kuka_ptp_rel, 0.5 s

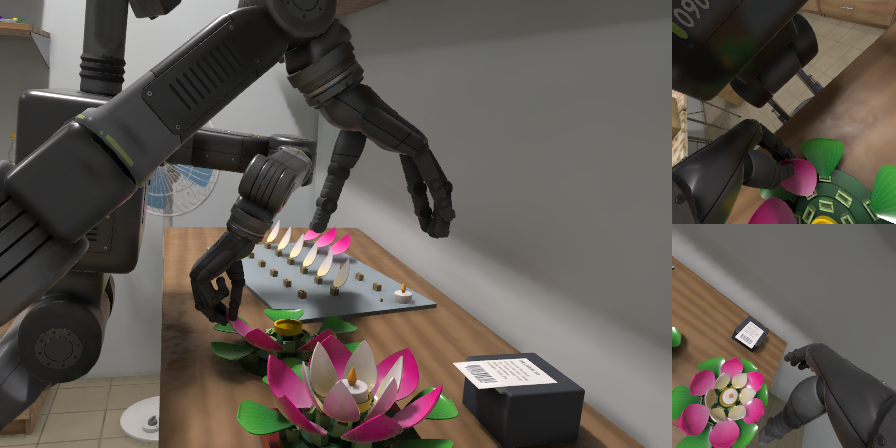R joints 130 99 -83 118 -87 95 -162, 329 -462 302, 0 0 -100, 100 0 0, 96, tips 15 -12 123, 21 106 124, 4 106 125, -13 107 122, -28 104 102. L joints 90 -7 -92 103 108 -85 -77, 214 -106 75, 23 -1 -97, 97 -12 23, 0, tips 15 -39 125, 24 -52 126, 7 -53 126, -10 -43 56, -22 -42 51. Torso joints 245. Base. Camera 129 -1041 425, 26 94 -21, 97 -25 6

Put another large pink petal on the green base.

L: GRIP(8.6)
L: SET_thumb({thumb_x -0.2, thumb_y 9.8, thumb_z 1.1})
L: SET_index({index_x 0.1, index_y -10.2, index_z 0.6})
L: SET_middle({middle_x 0.2, middle_y -8.8, middle_z 0.8})
L: SET_ring({ring_x 0.3, ring_y 0.4, ring_z 1.7})
L: SET_little({little_x -0.2, little_y 0.5, little_z 1.6})
